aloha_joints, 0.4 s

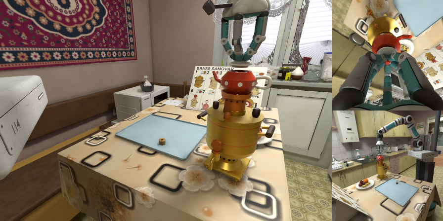R joints 2 23 92 4 58 -24, 649 -9 1124, 13 5 -99, 93 34 14, 11, tips 0 -13 147, 12 -4 146, 8 11 147, -8 11 147, -13 -4 147. Torso joints 730. Base. Camera 249 -301 1135, 45 82 -35, 87 -49 -3
[0.040, 0.393, 1.609, 0.064, 1.011, -0.424, 0.07, 0.000, -0.013, 0.147, 0.012, -0.004, 0.146, 0.008, 0.011, 0.147, -0.008, 0.011, 0.147, -0.013, -0.004, 0.147, 0.730, 0.000, 0.000, 0.000]

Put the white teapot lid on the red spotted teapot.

[0.034, 0.397, 1.610, 0.051, 1.005, -0.413, 0.00, 0.000, 0.002, 0.138, -0.008, 0.002, 0.132, -0.006, -0.006, 0.133, 0.004, -0.010, 0.132, 0.010, 0.003, 0.132, 0.730, 0.000, 0.000, 0.000]
